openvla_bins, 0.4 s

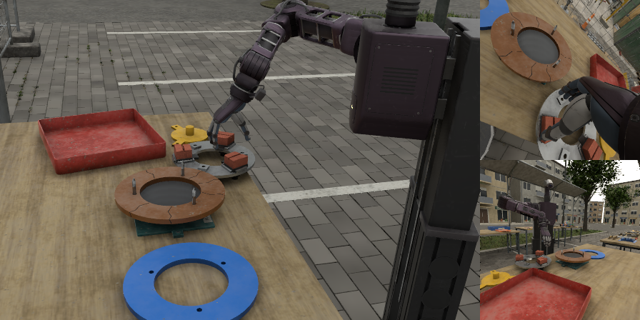R -22 -51 1334, 19 87 46, -97 23 -4, 72, tips 12 -3 105, 18 82 105, 3 81 105, -11 82 102, -23 82 89. Base. Camera 651, 4 -91 -42

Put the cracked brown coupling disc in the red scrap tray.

109 158 61 123 127 160 227 128 128 128 128 128 128 128 128 128 128 128 128 128 128 128 128 128 128
